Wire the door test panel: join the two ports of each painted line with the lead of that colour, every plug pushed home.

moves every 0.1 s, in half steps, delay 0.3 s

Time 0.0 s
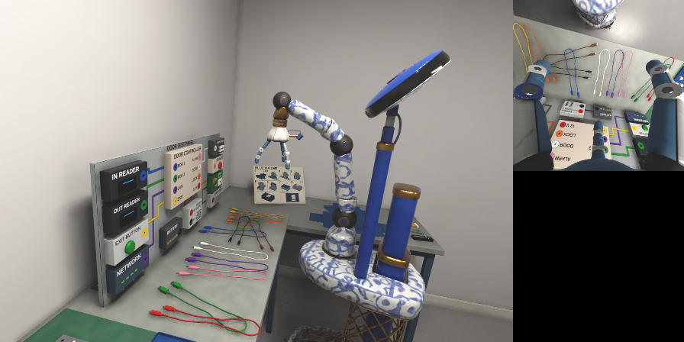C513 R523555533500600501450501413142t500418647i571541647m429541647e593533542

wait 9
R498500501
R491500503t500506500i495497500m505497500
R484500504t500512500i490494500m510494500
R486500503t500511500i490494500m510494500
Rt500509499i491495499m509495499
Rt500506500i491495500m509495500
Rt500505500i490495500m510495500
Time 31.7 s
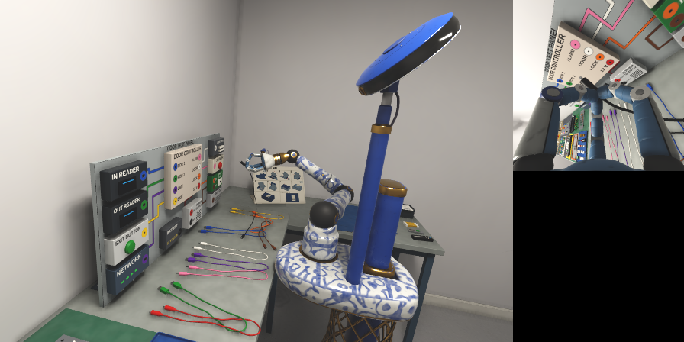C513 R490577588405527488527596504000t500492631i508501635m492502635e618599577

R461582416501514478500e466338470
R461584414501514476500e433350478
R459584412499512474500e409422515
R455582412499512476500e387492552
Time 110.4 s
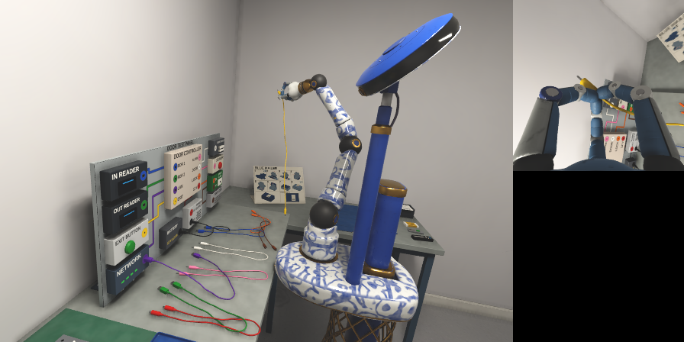C513 R529483622442526577516597479001t500492630i509501635m492501635e605534548

hold
hold
hold
hold
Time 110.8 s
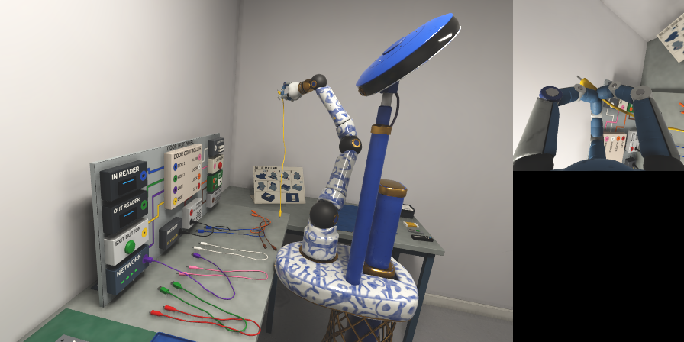C513 R529483622442526577516597479001t500492630i509501635m492501635e605534548

hold
hold
hold
hold
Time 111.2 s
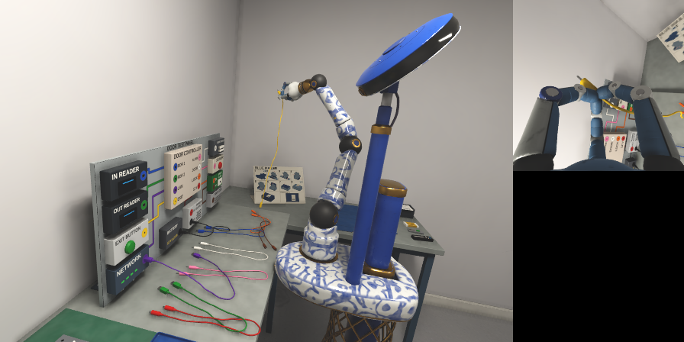C513 R529483622442526577516597479001t500492630i509501635m492501635e605534548

hold
hold
hold
hold
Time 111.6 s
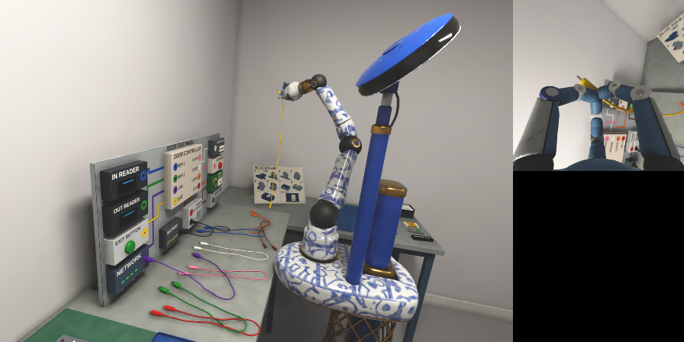C513 R529483622442526577516597479001t500492630i509501635m492501635e605534548

hold
hold
hold
hold
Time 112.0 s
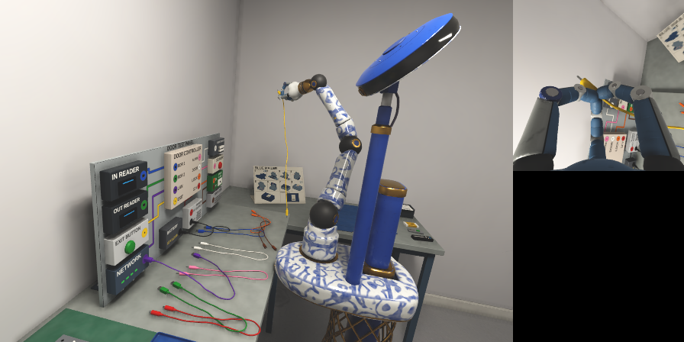C513 R529483622442526577516597479001t500492630i509501635m492501635e605534548

hold
hold
hold
hold
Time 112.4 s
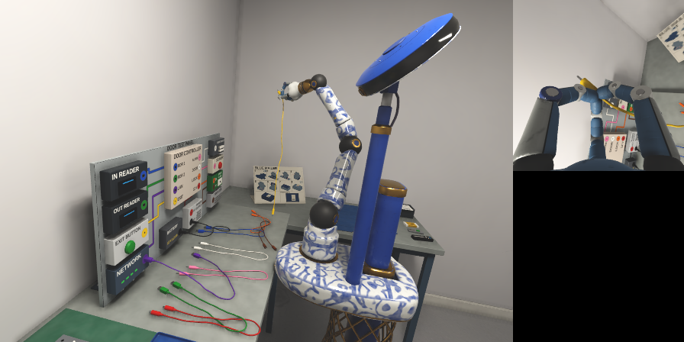C513 R529483622442526577516597479001t500492630i509501635m492501635e605534548

hold
hold
hold
hold
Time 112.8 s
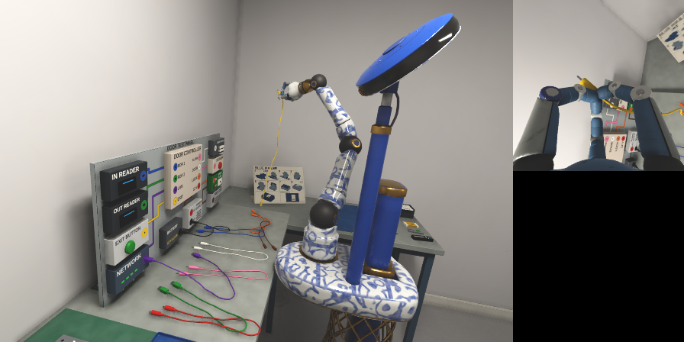C513 R529483622442526577516597479001t500492630i509501635m492501635e605534548

R496500492500496500500
R491502480500490500500e510500491
R484502465500482500500e517502489
R477504449500476500500e520508497
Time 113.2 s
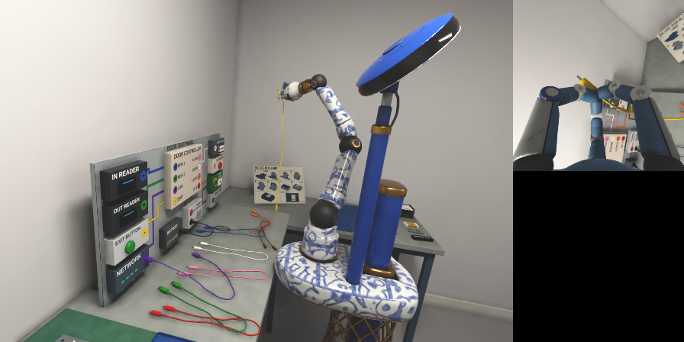C513 R529484621441526577516597479001t500492630i509501635m492501635e605534548

R468506432500466502500t500509494i479492482m522491481e524512497
R461508416500458502500t500510492i477491479m524490478e526512495
R459506406500454500500t500512491i475490477m526489476e518512503
R457506404500452500500i474489475m526488474e507516520
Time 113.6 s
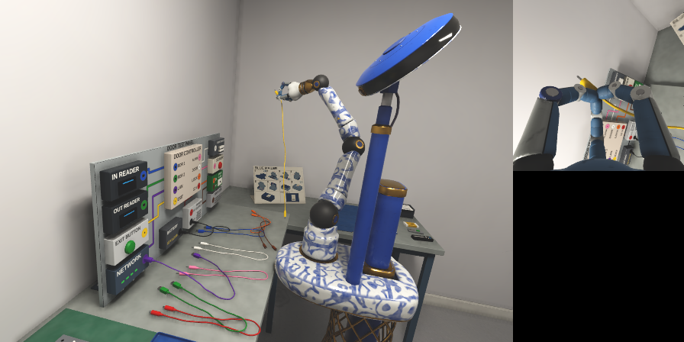C513 R523485610429526565519597483001t500492630i509501635m492501635e609535546

R457506404500450500500e499518524
R457506404500450500500t500513490e497510518
R457504404498450500500e493504512
R457504402498450500500e485504517
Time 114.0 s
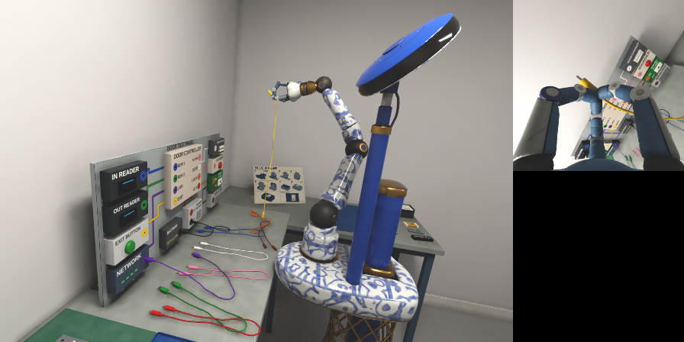C513 R514486589411526538524597491001t500492630i508501635m492501635e612538548

R457506406500452500500e477506523
R457506412500456500500e472506530
R459504418500458500500e466506534
R462504424500460500500e460508536
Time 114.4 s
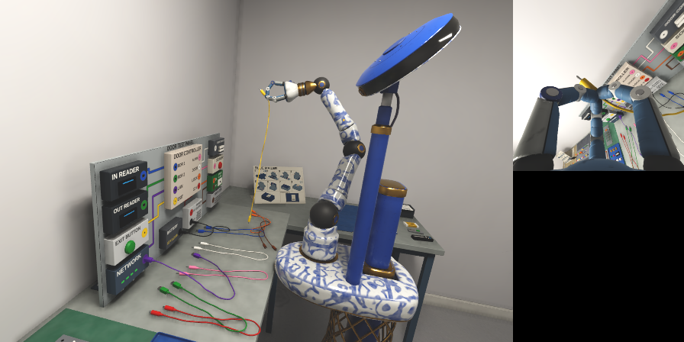C513 R505488567404526505526597499001t500492630i508501635m492501635e609539551

R464508430500462500500e456510536
R464510436500466500500t500511492i476490478m525489477e454510533
R465514446498468500500t500510493i478491480m524490479e456512530
R466520460498472500500t500508494i479492482m522491482
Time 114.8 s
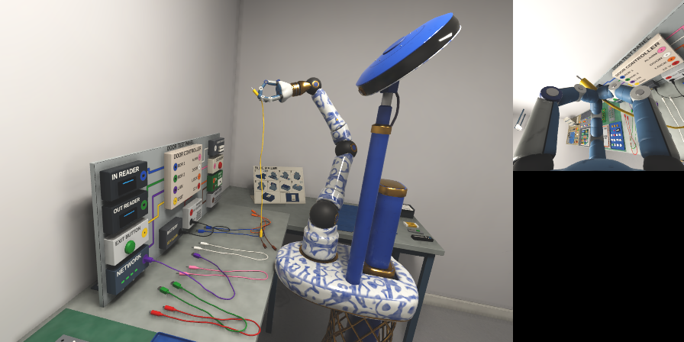C513 R497489550406526477525597507001t500492630i508501635m492501635e601540558

R478526499500480500500
R492528534500488500500
R501528554500494500500
R503528558
